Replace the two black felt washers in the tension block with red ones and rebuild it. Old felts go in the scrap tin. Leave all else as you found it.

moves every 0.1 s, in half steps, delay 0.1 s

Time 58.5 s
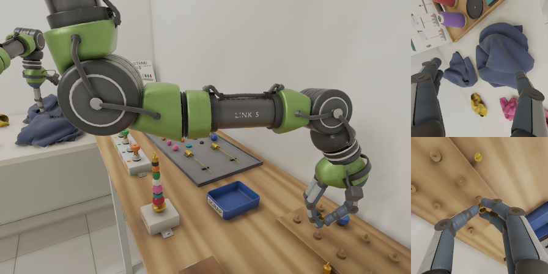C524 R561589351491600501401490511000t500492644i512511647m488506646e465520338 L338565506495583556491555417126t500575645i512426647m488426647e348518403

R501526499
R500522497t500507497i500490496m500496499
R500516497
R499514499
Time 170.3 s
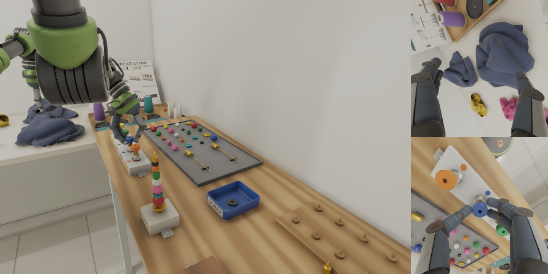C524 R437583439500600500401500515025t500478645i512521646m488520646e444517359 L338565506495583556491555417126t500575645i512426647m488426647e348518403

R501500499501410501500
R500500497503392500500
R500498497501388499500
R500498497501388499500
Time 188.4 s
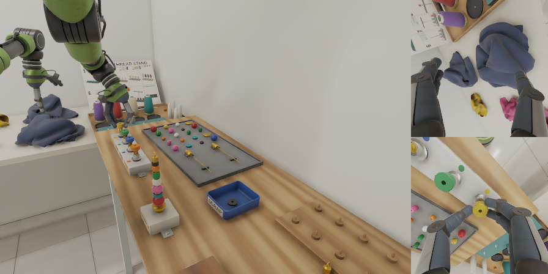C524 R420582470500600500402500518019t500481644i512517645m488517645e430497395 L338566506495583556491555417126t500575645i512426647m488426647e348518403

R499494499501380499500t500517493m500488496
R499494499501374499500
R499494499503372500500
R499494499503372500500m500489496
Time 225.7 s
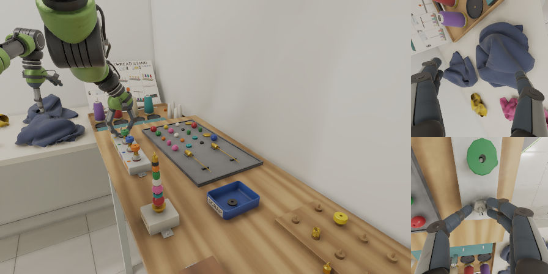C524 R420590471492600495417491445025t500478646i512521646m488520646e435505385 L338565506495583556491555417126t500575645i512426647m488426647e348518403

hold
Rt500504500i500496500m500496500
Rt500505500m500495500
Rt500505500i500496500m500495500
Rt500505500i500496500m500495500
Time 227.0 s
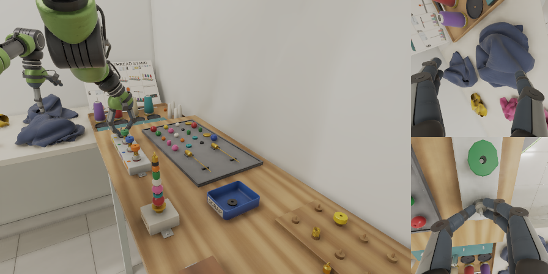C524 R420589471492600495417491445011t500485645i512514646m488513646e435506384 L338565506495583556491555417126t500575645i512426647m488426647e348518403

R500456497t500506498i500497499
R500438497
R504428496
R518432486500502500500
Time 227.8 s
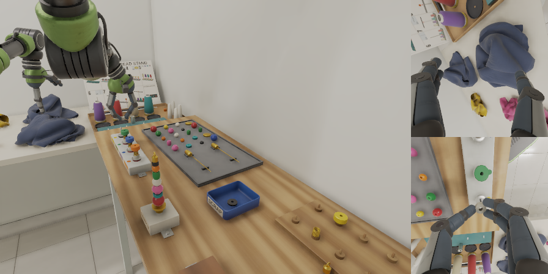C524 R427573466492600496415491447011t500486645i512514646m488513647e441512374 L337566506495583556491555417126t500575645i512426647m488426647e348518403

R612504423500512500500
R612504423500514500500
R612506423499514499500t500508497
R612506423499514499500
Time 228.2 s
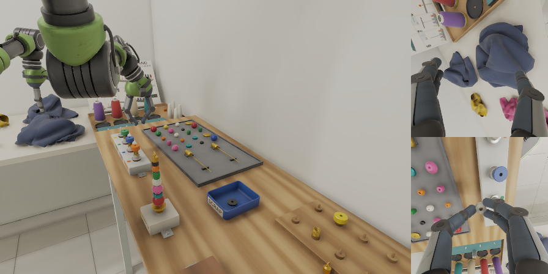C524 R447573453491600497412491454010t500486645i512514646m488513646e448518360 L338565506495583556491555417126t500575645i512426647m488426647e348518403

R613506425499512499500
R613506425500512500500t500507498i500495498m500494498
R613506425500512500500t500508497m500493497
R612506423500514500500t500505498i500496498m500495498
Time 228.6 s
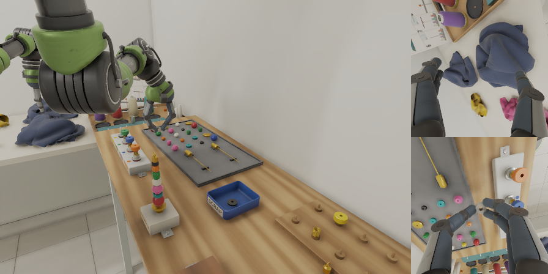C524 R467575441491600497408490461011t500486645i512514646m488513646e452520348 L338565506495583556491555417126t500575645i512426647m488426647e348518403

R612504423499514499500t500506498m500494498
R611504425500514497500t500507497i500495498
R611504425500512497500
R611506425500512497500t500508497m500493498
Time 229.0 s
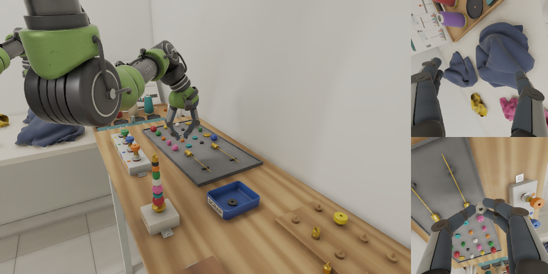C524 R486576428491600497405490469011t500486645i512514646m488513646e452521339 L338565506495583556491555417126t500575645i512426647m488426647e348518403

R612506423499512499500i500494498
R612506423499514499500m500492497
R612506423500514500500
R613506425501514499500
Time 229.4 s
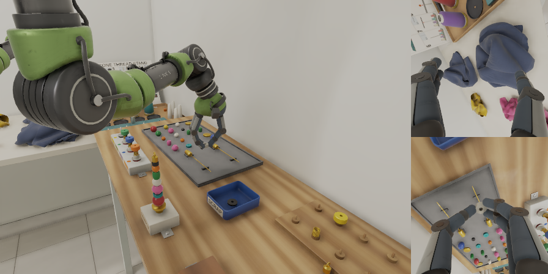C524 R506577415490600498403490476010t500486645i512514646m488513646e452521337 L338565506495583556491555417126t500575645i512426647m488426647e348518403

R611506425500514497500
R611504425500512497500
R611504425499512499500
R612504426499512499500
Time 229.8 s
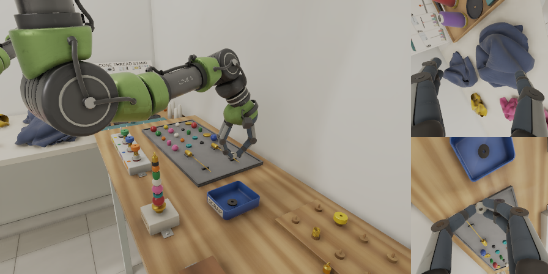C524 R525578402490600499402490484010t500486645i512514646m488513646e454521338 L338565506495583556491555417126t500575645i512426647m488426647e348518403

R613506425499514499500
R612506423500514497500
R612504423501514499500
R611504425499514499500
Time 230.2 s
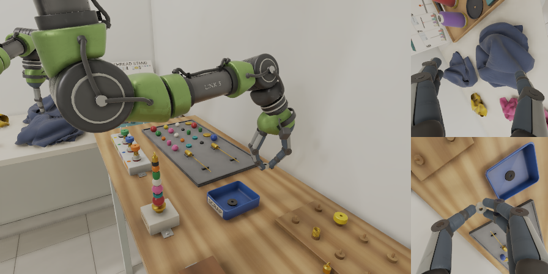C524 R545579389490600500401490492010t500486645i512514646m488513646e461520342 L338565506495583556491555417126t500575645i512426647m488426647e348518403

R609504426499512499500
R603514431499512499500
R590522439500510497500
R561530456
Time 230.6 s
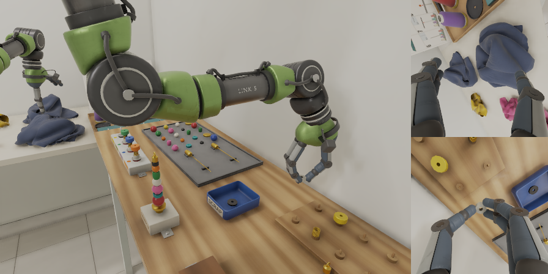C524 R564581377490600500400490500010t500486645i512514646m488513646e474518345 L338565506495583556491555417126t500575645i512426647m488426647e348518403

R533530476499504499500
R511520491
hold
R499500499
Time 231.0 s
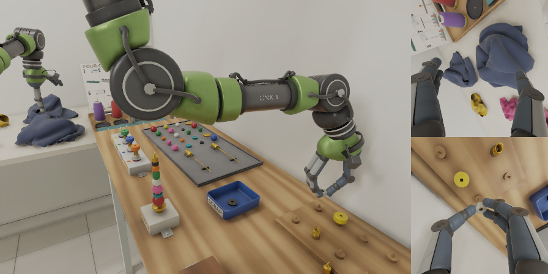C524 R571586373490600500400490502010t500486645i512514646m488513646e477516345 L338565506495583556491555417126t500575645i512426647m488426647e348518403

R499500499501500499500
hold
hold
R499508499
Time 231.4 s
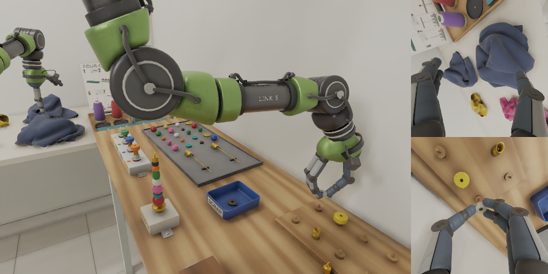C524 R571586373491600500400491502010t500486645i512514646m488513646e477517345 L338565506495583556491555417126t500575645i512426647m488426647e348518403

R497518497
R497528497
R497532497
R499530499
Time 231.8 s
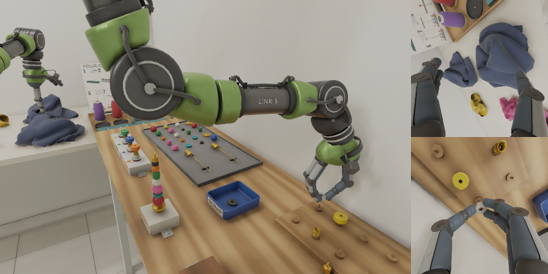C524 R570589373491600500400491502010t500486645i512514646m488513646e478516345 L338565506495583556491555417126t500575645i512426647m488426647e348518403

R499524499
R499518499
R499514499
hold
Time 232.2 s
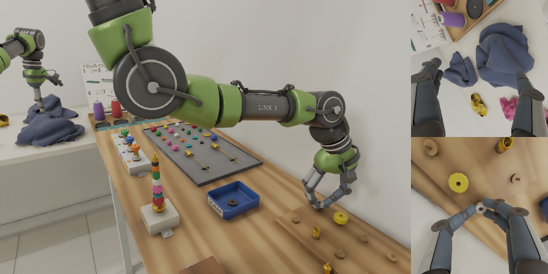C524 R570594373491600500400491502010t500486645i512514646m488513646e479516345 L338565506495583556491555417126t500575645i512426647m488426647e348518403

hold
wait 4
R496500499
hold
hold
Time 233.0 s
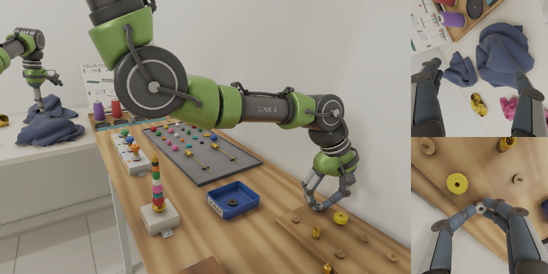C524 R570595373491600500400491502010t500486645i512514646m488513646e478516345 L338565506495583556491555417126t500575645i512426647m488426647e348518403

hold
Rt500504499i500497500m500496499
R499500499t500501500i500500501m500500501
Rt500499500i500502500m500502500
R499498499t500497500i500503500m500503500
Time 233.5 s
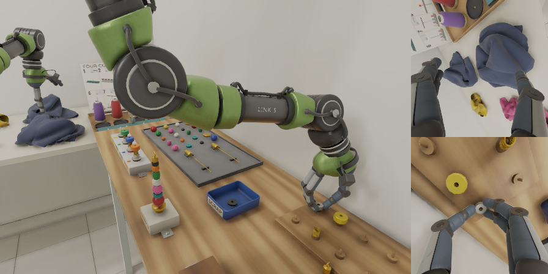C524 R570595373491600500400491502012t500485645i512515647m488514647e478516345 L338565506495583556491555417126t500575645i512426647m488426647e348518403

R499492499t500496499i500504499m500504499
R499484499t500491500i500509500m500509500
R499474499t500491500m500509500
R496468502
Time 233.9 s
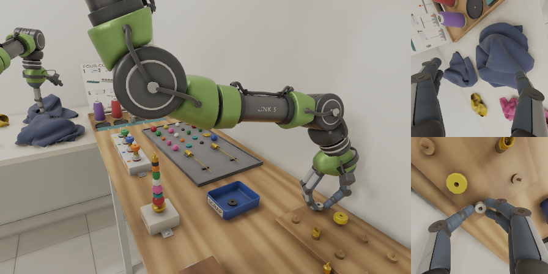C524 R570594373491600500400491502025t500479645i512520646m488520646e478516345 L338565506495583556491555417126t500575645i512426647m488426647e348518403

R481464510500498500500i500503500
R460464523500496500500
R429470543500492500500t500499500m500501500
R406478560500490500500
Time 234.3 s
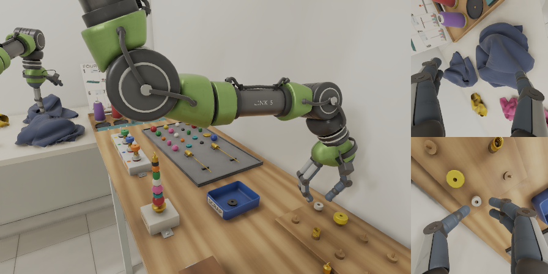C524 R566588375491600500400491501034t500474645i512525646m488525647e472518344 L338565506495583556491555417126t500575645i512426647m488426647e348518403

R388484571501486499500
R384486573501486499500
R382488574501486499500
R382488574500486500500
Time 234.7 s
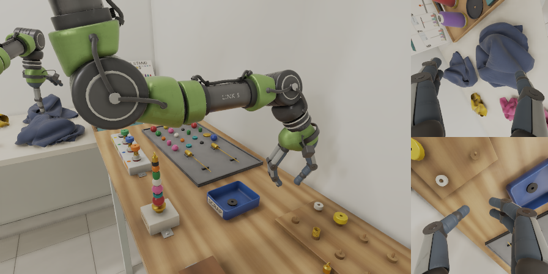C524 R547585388493600499401492493035t500473645i512525646m488525647e459520341 L338565506495583556491555417126t500575645i512426647m488426647e348518403

R382488574500486500500
R385488574500486500500
R385488574501488499500
R382490574503488500500
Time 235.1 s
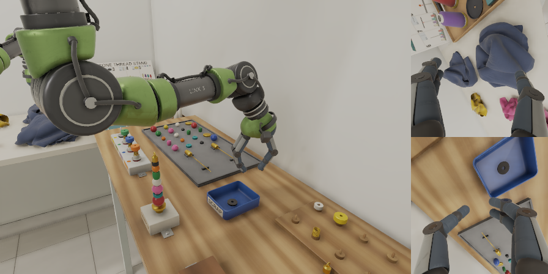C524 R527583401494600498401493485035t500473645i512525646m488525647e452521337 L338565506495583556491555417126t500575645i512426647m488426647e348518403

R382488574503486500500
R382488574501486501500
R385488574501486501500
R384488576501486501500
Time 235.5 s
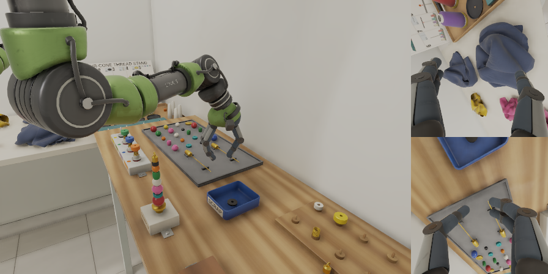C524 R506581414495600498403495477035t500473645i512525646m488525647e451521335 L338565506495583556491555417126t500575645i512426647m488426647e348518403

R384488576500486500500
R384488576500486500500
R384488573500486500500
R384488573503486500500
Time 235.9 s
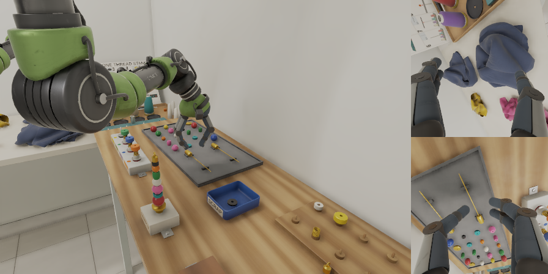C524 R486579427496600498405495469035t500473645i512525646m488525647e452521340 L338565506495583556491555417126t500575645i512426647m488426647e348518403

R384486573503486500500
R385486574501486501500
R385488574501486501500
R384488573500488500500
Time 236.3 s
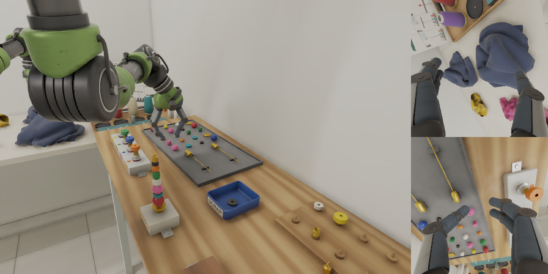C524 R466577440497600498408496461035t500473645i512525646m488525647e451520349 L338565506495583556491555417126t500575645i512426647m488426647e348518403

R384490573501488499500
R382490574500486500500
R384490576501486501500
R385490574501486501500
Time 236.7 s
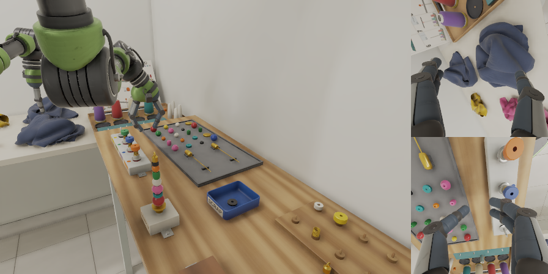C524 R445576454498600498412497453035t500473645i512525646m488525647e446516363 L338565506495583556491555417126t500575645i512426647m488426647e348518403

R386494573503486500500
R392502567503488500500
R412520553503490500500
R440542537501494501500
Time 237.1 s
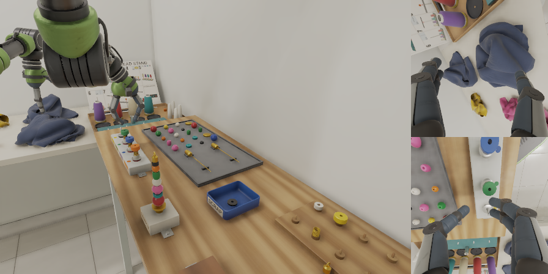C524 R425575467498600499415498447035t500473645i512525646m488525647e437510377 L338565506495583556491555417126t500575645i512426647m488426647e348518403

R470564519501496501500
R489572506
R499562499
R501542496
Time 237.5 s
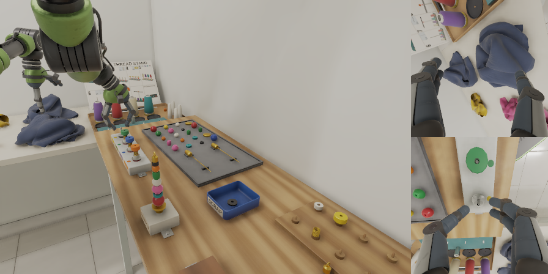C524 R419586470498600499417498445035t500473645i512525646m488525647e434506383 L338565506495583556491555417126t500575645i512426647m488426647e348518403

hold
R501506496500500500500
hold
hold
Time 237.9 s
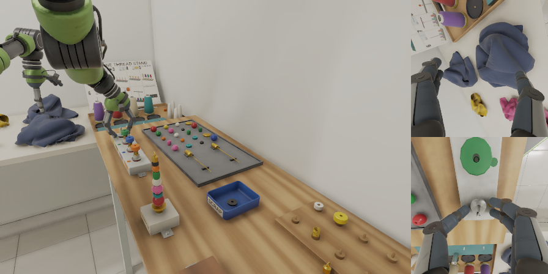C524 R419590470498600499417498445035t500473645i512525646m488525647e434506384 L338565506495583556491555417126t500575645i512426647m488426647e348518403

hold
hold
hold
R504498498
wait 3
Rt500504500i500497500m500496500
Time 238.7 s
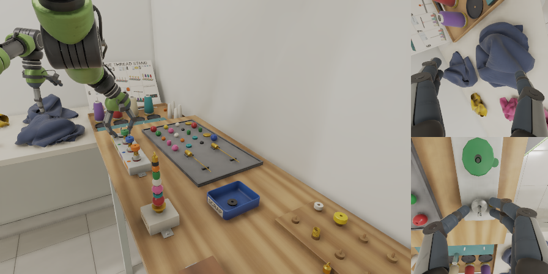C524 R420590470498600499417498445035t500473645i512525646m488525647e434506384 L338565506495583556491555417126t500575645i512426647m488426647e348518403

Rt500511500i500489500m500488500
Rt500511500
Rt500505500i500496500m500496500
Rt500504498i500499499m500498498
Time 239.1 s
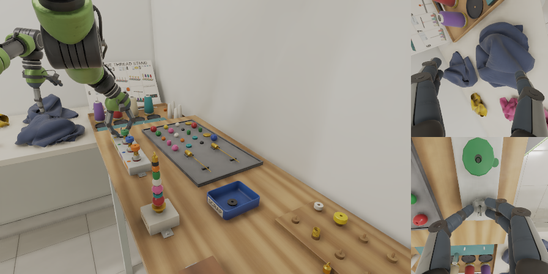C524 R420590470498600499417498445017t500482646i512516646m488516647e434506384 L338565506495583556491555417126t500575645i512426647m488426647e348518403

Rt500507498i500496499m500496499
Rt500507498i500495499m500495499
Rt500506498i500495499m500495499
Rt500505498m500495498
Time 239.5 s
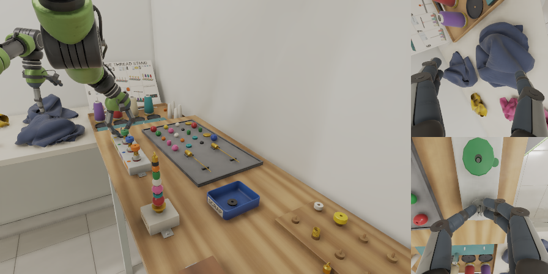C524 R420590470498600499417498445011t500486644i512515646m488513646e434506384 L338565506495583556491555417126t500575645i512426647m488426647e348518403

R501494496t500506498i500495498m500495498
R501484496t500507498i500494498m500494498
R501468496t500508497i500493498
R501454496
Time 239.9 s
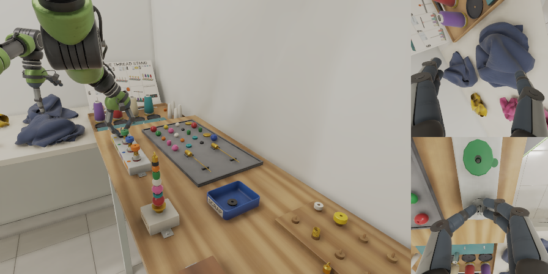C524 R420588470498600499417498445011t500486644i512514646m488513646e434506383 L338566506495583556491555417126t500575645i512426647m488426647e348518403

R501436496t500510496i500492497m500493497
R503426494
R516430485500502500500t500511495i500491496m500491496
R534446471500504500500
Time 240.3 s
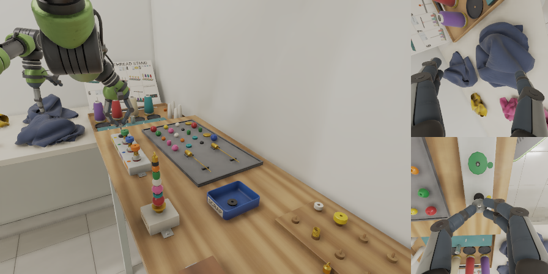C524 R420577470498600499417498445011t500486644i512514646m488513646e436509379 L338565506495583556491555417126t500575645i512426647m488426647e348518403

R562470448500508500500t500513494i500490496m500490496
R585488429500510500500
R602500417500514500500t500514494i500488496m500489496
R607504411500514500500t500515493i500488495m500488495
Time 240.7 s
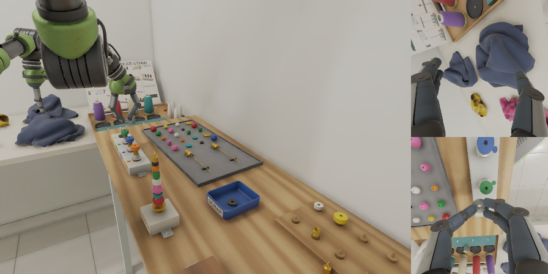C524 R433573459498600499414498450010t500486644i512515646m488513646e442515367 L338565506495583556491555417126t500575645i512426647m488426647e348518403

R607506411500514500500
R606506409499514499500t500516492i500486494m500487494
R604506411499514499500
R606506412499514499500
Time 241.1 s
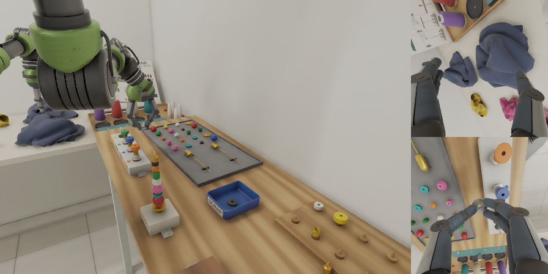C524 R452574444498600499410498457010t500487644i512515646m488513646e449519351 L338565506495583556491555417126t500575645i512426647m488426647e348518403

R606506412500514500500
R606506412500514500500
R606506409500514500500
R606506412500514497500
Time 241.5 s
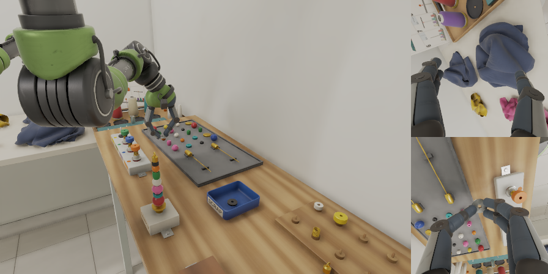C524 R470575429497600500406497465010t500487644i512515646m488513646e451521337 L338565506495583556491555417126t500575645i512426647m488426647e348518403

R606506412500514497500
R606506412500514497500
R604506411499514499500
R604506411499514499500
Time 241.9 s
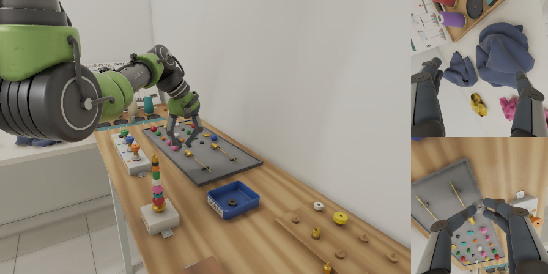C524 R489576414497600500404497473010t500487644i512515646m488513646e448520327 L338565506495583556491555417126t500575645i512426647m488426647e348518403

R604506411500514500500
R606506412501514499500
R606506412500514497500
R606506412500514497500
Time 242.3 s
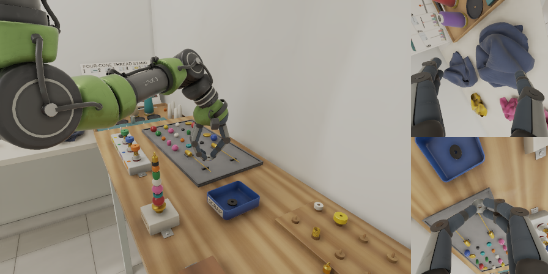C524 R507578399497600500402497481010t500487644i512515646m488513646e443520324 L338565506495583556491555417126t500575645i512426647m488426647e348518403

R607506411499514499500
R607506411499514499500
R607506411499514499500
R606506412500514497500
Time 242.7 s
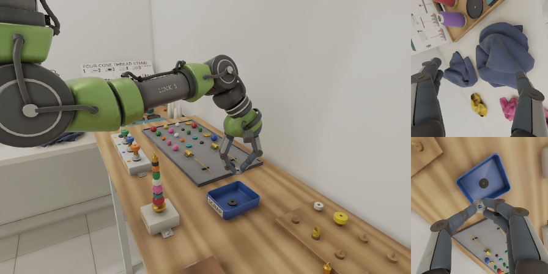C524 R526579384497600500401497490010t500487644i512515646m488513646e442520329 L338565506495583556491555417126t500575645i512426647m488426647e348518403

R607506414500514497500
R607506414499514499500
R600514418499514499500
R588522426499512499500
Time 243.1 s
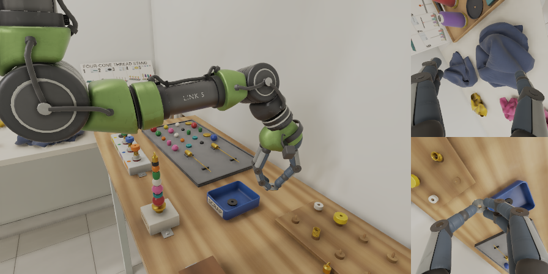C524 R544580369497600500400497498010t500487644i512515646m488513646e449521335 L338565506495583556491555417126t500575645i512426647m488426647e348518403

R560530449
R534530471499504499500
R512522489
hold
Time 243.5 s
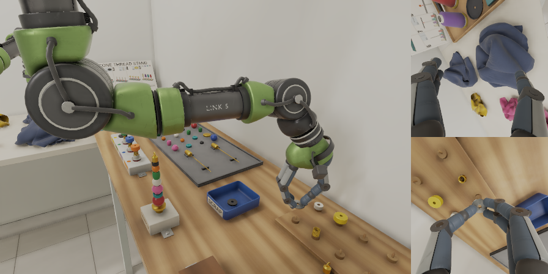C524 R553586363497600500400497502010t500487644i512515646m488513646e454521337 L338565506495583556491555417126t500575645i512426647m488426647e348518403

R499502499
hold
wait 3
R497500500
hold
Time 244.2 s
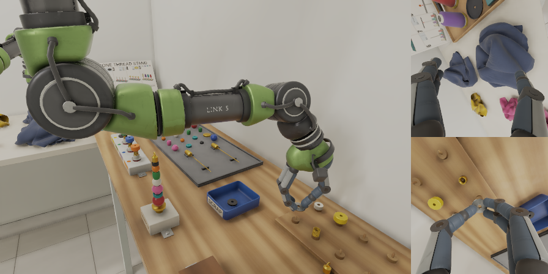C524 R553586363498600500400498502010t500487644i512515646m488513646e454521337 L338565506495583556491555417126t500575645i512426647m488426647e348518403

hold
hold
R499508499
R500518497
R500526497
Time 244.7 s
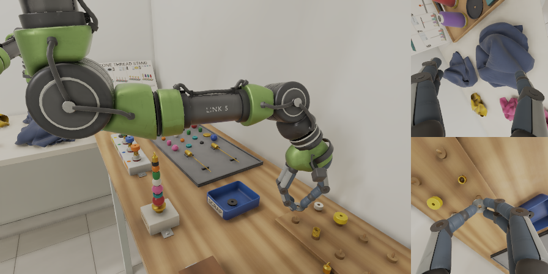C524 R552587363498600500400498502010t500487644i512515646m488513646e454521337 L338565506495583556491555417126t500575645i512426647m488426647e348518403

R500530497
R499526499
R499522499
R500516500
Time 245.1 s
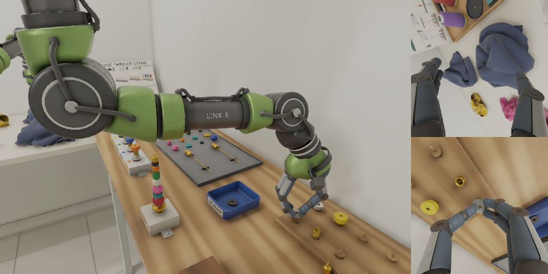C524 R552592363498600500400498502010t500487644i512515646m488513646e455521337 L338565506495583556491555417126t500575645i512426647m488426647e348518403

R499514499
hold
hold
hold
